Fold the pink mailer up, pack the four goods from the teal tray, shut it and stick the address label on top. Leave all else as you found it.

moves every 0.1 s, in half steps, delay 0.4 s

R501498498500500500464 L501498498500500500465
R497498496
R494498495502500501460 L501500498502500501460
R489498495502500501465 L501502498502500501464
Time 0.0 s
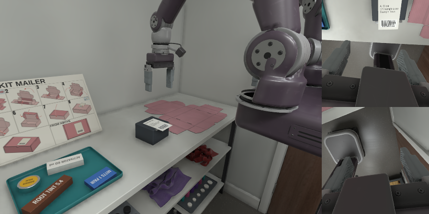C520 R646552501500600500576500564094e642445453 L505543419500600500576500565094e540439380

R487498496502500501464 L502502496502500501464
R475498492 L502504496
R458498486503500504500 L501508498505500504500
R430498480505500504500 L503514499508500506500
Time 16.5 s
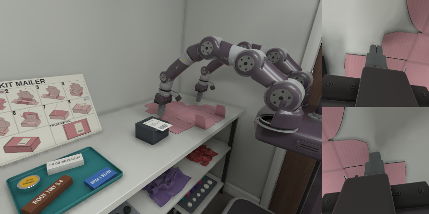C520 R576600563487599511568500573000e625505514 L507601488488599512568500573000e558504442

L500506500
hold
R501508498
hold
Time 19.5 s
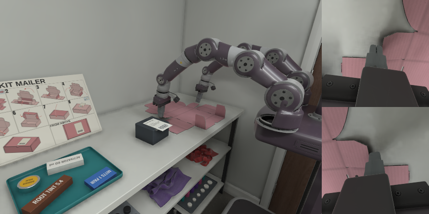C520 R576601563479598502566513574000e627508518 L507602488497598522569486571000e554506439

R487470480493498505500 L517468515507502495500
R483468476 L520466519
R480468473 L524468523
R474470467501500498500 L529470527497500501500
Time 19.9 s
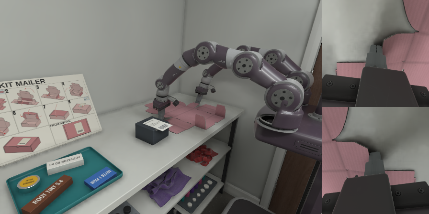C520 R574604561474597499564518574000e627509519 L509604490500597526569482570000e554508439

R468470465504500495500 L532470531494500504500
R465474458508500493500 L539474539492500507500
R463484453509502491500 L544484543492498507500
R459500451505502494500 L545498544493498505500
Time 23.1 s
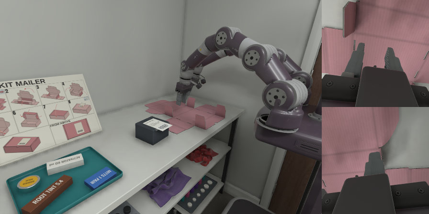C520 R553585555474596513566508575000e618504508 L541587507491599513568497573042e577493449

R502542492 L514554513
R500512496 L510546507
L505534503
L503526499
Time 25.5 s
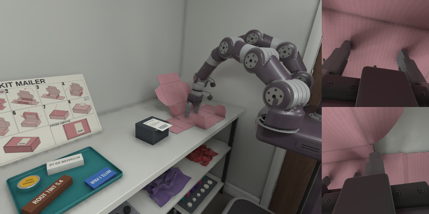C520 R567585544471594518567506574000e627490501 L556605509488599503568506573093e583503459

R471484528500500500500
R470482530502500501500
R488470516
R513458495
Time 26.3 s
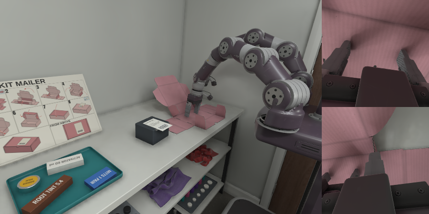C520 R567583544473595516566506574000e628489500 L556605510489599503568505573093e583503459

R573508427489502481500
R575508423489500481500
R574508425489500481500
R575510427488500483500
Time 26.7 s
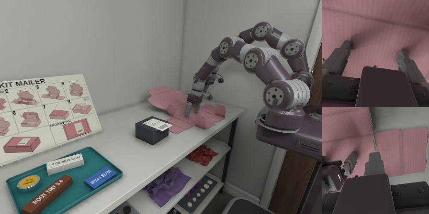C520 R578580534479597513567504574000e634482494 L556605510488599503568506573093e583503459

R571510436486500487500
R569512444486500493500
R568514451484502497500
R564514455484502497500
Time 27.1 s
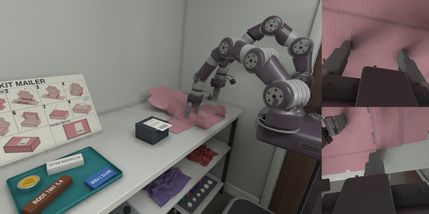C520 R594582518492600506568501573000e640476487 L556605510488599503568506573093e583503459

R540508473
hold
hold
hold
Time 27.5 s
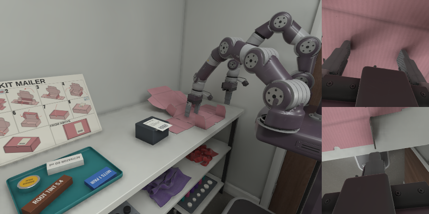C520 R610584505497600496568505573000e646473484 L556605510488599503568506573093e583503459

hold
hold
R498502504
hold
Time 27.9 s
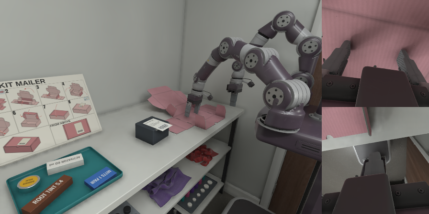C520 R615585501498600492568507573000e649472483 L556605510488599503568506573093e583503459

hold
hold
R497528496
R494558495
R492568494
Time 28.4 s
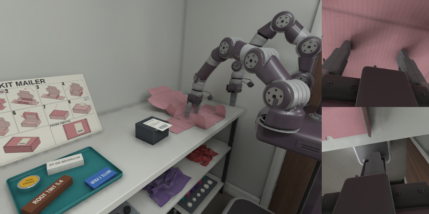C520 R614586502499600492569507573000e648472483 L556605510488599503568506573093e583503459

R490562497500500500500
R488536506
R485508513
R487488514
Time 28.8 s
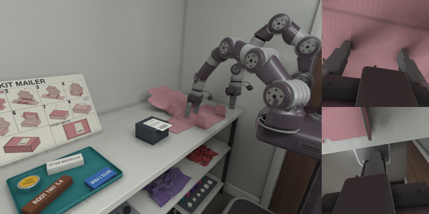C520 R614592501499600492568507573000e644476486 L556605509488599503568506573093e583503459

R491478509
R491474509
R488474512
R483474516
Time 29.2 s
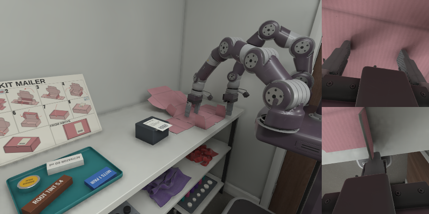C520 R611600503499600492568507573000e638481489 L556605510488599503568506573093e583503459

R480474519
R475474524
R470476530
R462482537
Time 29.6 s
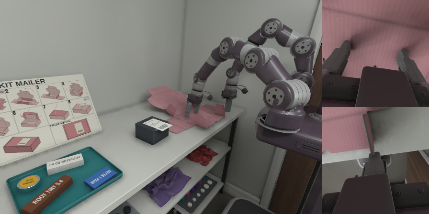C520 R609595504499600492568507573000e639479489 L556605510488599503568506573093e583503459

R455488543
R453496542
R456504541
R462514537
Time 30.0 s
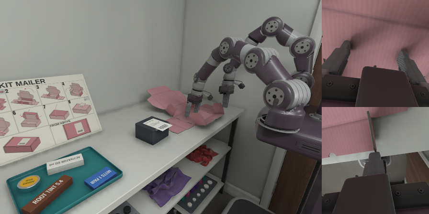C520 R605589508500600491568507573000e640478489 L556605510487599504567506574094e584503459

R467520531
R481516517
hold
hold
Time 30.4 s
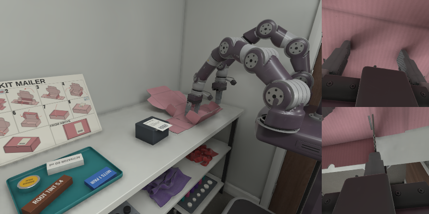C520 R596587517499600491569507573000e635481493 L556605510488599504567506574094e584503459

hold
L494500490498500499500
L482486482502500496500
L459484460504500495500
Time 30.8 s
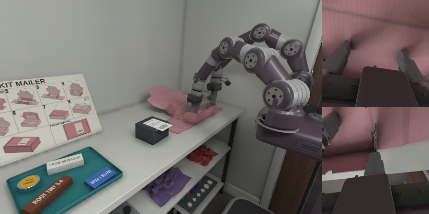C520 R591589522499600492568507573000e632484496 L556605510488599504567505574094e583503459

R504504495 L443490439506498496500
L438496435509498504500
Re496506503 L445498440512500512500e474468465
L456496452516500521500
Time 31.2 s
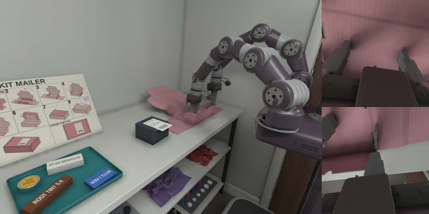C520 R591589522499600492568507573000e632484496 L554604508490599505567503574094e582502457

L466496464520500527500
L481496480519498525500
L491496496518498522500
L495498502516498523500
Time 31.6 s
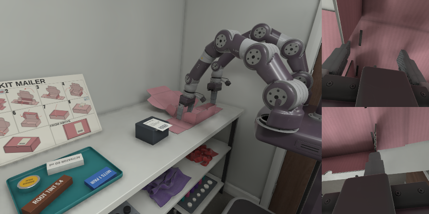C520 R591589522499600492568507573000e632484496 L542603495488599512567499574094e575495449

L499500502516498523500
Re496502503 L499500502517498524500e552560443
R501492498 L498504499511498519500
R497474501502500501500 L500508500502498510500
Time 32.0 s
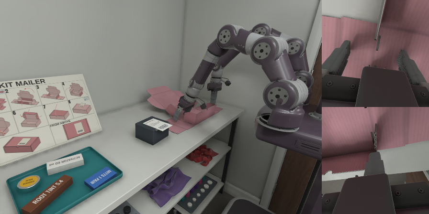C520 R591589522499600492568507573000e632484496 L536603491470592526567500575094e577493442

R478468518507500508500 L500512500497496507500
R457480539514498513500 L502518496496496505500
R437490556518498518500 L504518495496496503500
R424494565519498520500
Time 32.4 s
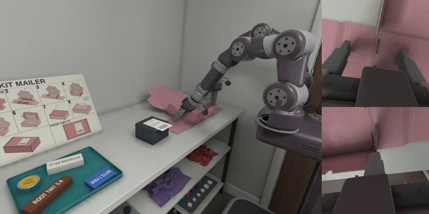C520 R591588521499600492568507573000e632484496 L536603491456583535565502576094e587504431

R422492569519498520500
R425488568520500519500
R429482568516500517500
R435474566512498517500
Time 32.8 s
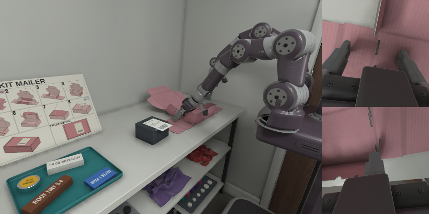C520 R582583529490599501567506574000e632484496 L536603492453582533563506577093e588506432

R447486554507498512500
R459508538505500507500
R468536525
R476558513
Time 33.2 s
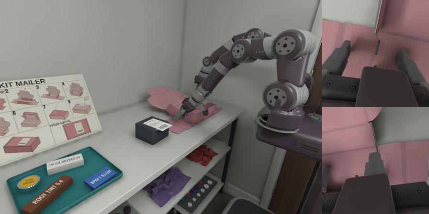C520 R566581545477596514566505575000e626490501 L536603492453582533563505577093e588505432

R493554501
R510528489
R517504484 L502516496
R519492483
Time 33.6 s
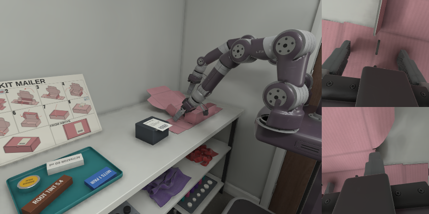C520 R556583554472594517565506576000e621499506 L536603492453582533563505577093e588505432

R524488478498500499500
R527484475
R534490472497500496500
R538498467
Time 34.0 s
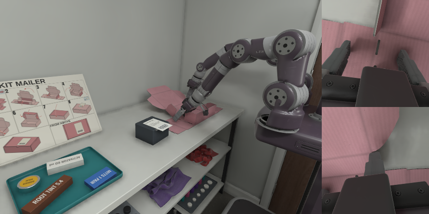C520 R556589553471594518565506576000e620501506 L536603492453582533563505577093e588505432

R539504465497500496500
R539508465
R536512466497498496500
R533518469495498496500
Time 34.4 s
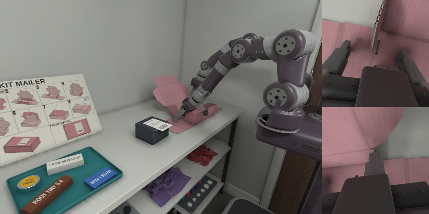C520 R562586548471594517565506575000e624494503 L536603492453582533563505577093e588505432

R524516478
hold
hold
R503506499
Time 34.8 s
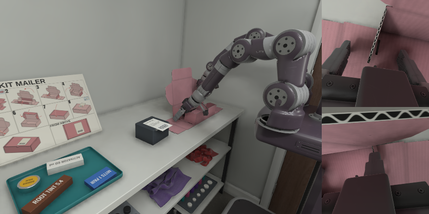C520 R570587540472595516565506576000e629489499 L536603492453582533563505577093e588505432

hold
R500504500
R499502502
R496500503 L504512497502504501500
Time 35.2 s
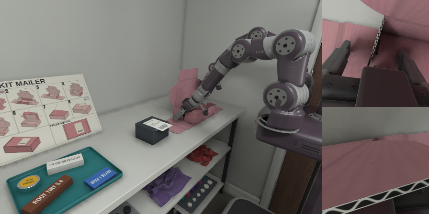C520 R573589538473595515565507576000e630488498 L536603492453582533563505577093e588505432

L504504500507508495500
L503502499507508495500
hold
L501502498504502502500
L501502498502500501460
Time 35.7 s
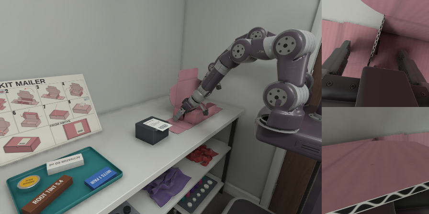C520 R573589538474595514565507576000e629488499 L536603492454582534564504577094e587505432

L501504498502500501460
L500504500502500501460
L498504499499500502460
L499504497499500502460
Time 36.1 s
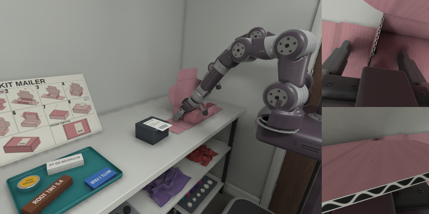C520 R573589538474595514565507576000e629488498 L536603492458582538567500574094e587505431

L501502498502500501476
hold
hold
hold
